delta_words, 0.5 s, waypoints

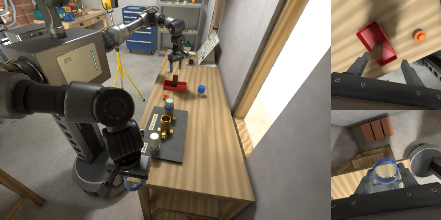R -83 475 203, 0 100 0, -99 0 16, 58. L 95 503 1031, 1 100 0, -79 1 -62, 76. Base. Camera 692, 2 66 75, 100 -4 0

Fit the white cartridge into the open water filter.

R near 1 tipaway 0 close 11 L left 41 up 5 near 195 cw 4 B500500500
